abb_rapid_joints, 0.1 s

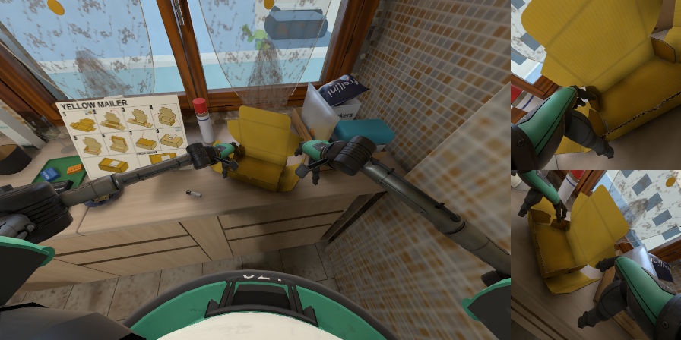R joints 25 48 -41 125 24 -70 31, 452 -143 154, 18 -8 -98, 92 37 13, 96, tips 15 -12 123, 24 106 124, 6 106 125, -10 40 66, -21 39 59. L joints 47 46 -72 95 25 -41 49, 539 132 53, 18 -5 -98, -93 31 -19, 96, tips 15 12 123, 21 -102 125, 4 -120 120, -12 -103 122, -27 -98 105. Torso joints 424. Base. Head 3 50. Camera 76 4 579, 64 4 -77, 6 -100 0
T_ROB_R: MoveAbsJ [25.2,48.0,-40.7,124.8,24.5,-69.7,31.2], vmax, fine, tool0;
T_ROB_R: g_MoveTo 96.0;
T_ROB_R: Set_thumb [15.5,-12.1,122.7];
T_ROB_R: Set_index [23.5,105.9,124.0];
T_ROB_R: Set_middle [6.4,106.4,125.4];
T_ROB_R: Set_ring [-10.0,40.1,66.0];
T_ROB_R: Set_little [-21.2,38.6,59.3];
T_ROB_L: MoveAbsJ [47.3,45.6,-72.3,95.4,24.7,-40.8,48.9], vmax, fine, tool0;
T_ROB_L: g_MoveTo 96.0;
T_ROB_L: Set_thumb [14.6,12.1,123.0];
T_ROB_L: Set_index [20.7,-102.5,125.3];
T_ROB_L: Set_middle [3.5,-120.3,120.1];
T_ROB_L: Set_ring [-12.3,-102.7,121.8];
T_ROB_L: Set_little [-26.9,-98.2,105.4];
Set_torso [423.9];
Set_base [0.0,0.0,0.0];
Set_head [3.4,50.2];

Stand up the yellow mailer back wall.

T_ROB_R: MoveAbsJ [25.4,47.8,-40.8,124.3,24.6,-69.7,31.0], vmax, fine, tool0;
T_ROB_R: Set_thumb [15.5,-12.2,122.7];
T_ROB_R: Set_index [23.3,105.6,123.8];
T_ROB_R: Set_middle [6.2,106.2,125.2];
T_ROB_R: Set_ring [-10.0,40.0,66.0];
T_ROB_R: Set_little [-20.9,38.7,59.4];
T_ROB_L: MoveAbsJ [48.2,44.6,-73.6,93.2,28.5,-41.8,46.7], vmax, fine, tool0;
T_ROB_L: g_MoveTo 94.7;
T_ROB_L: Set_thumb [14.6,3.1,125.0];
T_ROB_L: Set_index [20.7,-99.5,126.3];
T_ROB_L: Set_middle [3.7,-111.1,122.2];
T_ROB_L: Set_little [-28.0,-102.1,104.0];
